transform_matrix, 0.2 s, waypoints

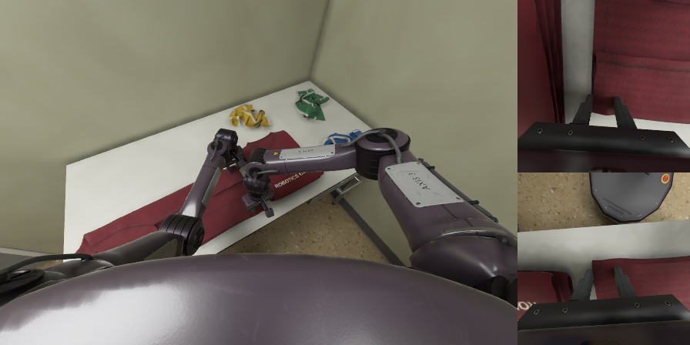R 391 3 818, 0 0 -100, -51 86 0, 36. L 579 120 817, 0 0 -100, -51 86 0, 35. Base. Head 0 57. Camera 124 0 1502, 54 0 -84, 0 -100 0
right matrix: -0.859 -0.511 0.001 0.391 -0.511 0.859 -0.001 0.003 -0.001 -0.001 -1.000 0.818; gripper: 0.036
left matrix: -0.863 -0.506 0.003 0.579 -0.506 0.863 -0.003 0.120 -0.001 -0.004 -1.000 0.817; gripper: 0.035
base: 0.000 0.000 0.000
head: 0.001 1.001

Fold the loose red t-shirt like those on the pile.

right matrix: -0.859 -0.512 0.000 0.392 -0.512 0.859 0.000 0.003 0.000 -0.001 -1.000 0.816; gripper: 0.028
left matrix: -0.863 -0.506 0.001 0.578 -0.506 0.863 -0.003 0.120 0.000 -0.003 -1.000 0.812; gripper: 0.028
